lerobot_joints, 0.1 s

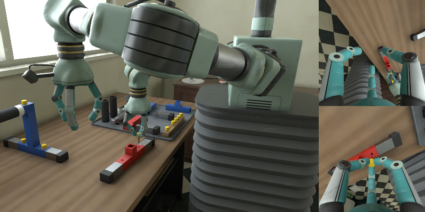R joints 85 2 -92 95 -130 107 42, 420 83 891, 0 0 -100, -95 -31 0, 10, tips 0 -14 144, 11 7 144, -11 6 144. L joints 118 62 -107 98 -116 118 -13, 467 392 1061, 0 0 -100, 99 -14 0, 56, tips 0 37 146, 31 -18 146, -31 -18 146. Torso joints 352. Base. Camera 132 866 1280, 24 -92 -32, -96 -26 2
{"right_j1.pos": 84.6, "right_j2.pos": 1.8, "right_j3.pos": -92.1, "right_j4.pos": 95.4, "right_j5.pos": -129.7, "right_j6.pos": 107.0, "right_j7.pos": 41.8, "right_grip.pos": 7, "right_thumb_x.pos": 0.0, "right_thumb_y.pos": -13.7, "right_thumb_z.pos": 143.6, "right_index_x.pos": 11.1, "right_index_y.pos": 6.8, "right_index_z.pos": 143.9, "right_middle_x.pos": -11.2, "right_middle_y.pos": 6.1, "right_middle_z.pos": 143.7, "left_j1.pos": 118.0, "left_j2.pos": 61.8, "left_j3.pos": -106.5, "left_j4.pos": 98.1, "left_j5.pos": -116.1, "left_j6.pos": 118.3, "left_j7.pos": -12.9, "left_grip.pos": 40, "left_thumb_x.pos": 0.0, "left_thumb_y.pos": 36.6, "left_thumb_z.pos": 146.5, "left_index_x.pos": 30.9, "left_index_y.pos": -18.0, "left_index_z.pos": 146.3, "left_middle_x.pos": -30.9, "left_middle_y.pos": -18.2, "left_middle_z.pos": 146.3, "t1.pos": 352.3, "forward.pos": 0.0, "left.pos": 0.0, "turn_left.pos": 0.0}

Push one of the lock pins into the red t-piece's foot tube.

{"right_j1.pos": 84.4, "right_j2.pos": 1.9, "right_j3.pos": -92.0, "right_j4.pos": 95.6, "right_j5.pos": -129.8, "right_j6.pos": 106.8, "right_j7.pos": 41.9, "right_grip.pos": 17, "right_thumb_x.pos": 0.0, "right_thumb_y.pos": 11.7, "right_thumb_z.pos": 127.1, "right_index_x.pos": -20.7, "right_index_y.pos": -12.1, "right_index_z.pos": 114.7, "right_middle_x.pos": 20.6, "right_middle_y.pos": -11.2, "right_middle_z.pos": 115.7, "left_j1.pos": 118.0, "left_j2.pos": 61.8, "left_j3.pos": -106.5, "left_j4.pos": 98.1, "left_j5.pos": -116.1, "left_j6.pos": 118.3, "left_j7.pos": -12.8, "left_grip.pos": 38, "left_thumb_x.pos": 0.0, "left_thumb_y.pos": 34.0, "left_thumb_z.pos": 146.5, "left_index_x.pos": 29.1, "left_index_y.pos": -17.1, "left_index_z.pos": 146.3, "left_middle_x.pos": -29.1, "left_middle_y.pos": -17.2, "left_middle_z.pos": 146.3, "t1.pos": 352.3, "forward.pos": -0.1, "left.pos": -0.1, "turn_left.pos": 0.0}
